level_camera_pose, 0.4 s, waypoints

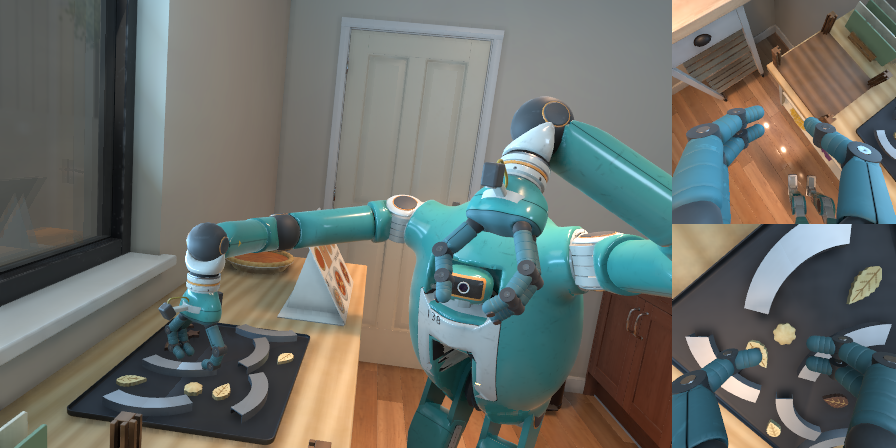R -223 433 827, -4 100 -2, -82 -2 57, 43, tips 0 -30 129, 12 30 130, -12 30 130. L 164 151 495, -37 84 -40, -72 1 69, 44, tips 0 31 146, 12 -30 146, -12 -30 146. Base. Camera 496, 2 17 99, 99 -10 0
R444608457496600498418498557043t500500500i500500500m500500500 L541538374463584460428501569044t500500500i500500500m500500500 B500500500

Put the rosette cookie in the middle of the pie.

R444624457498600501418498557043
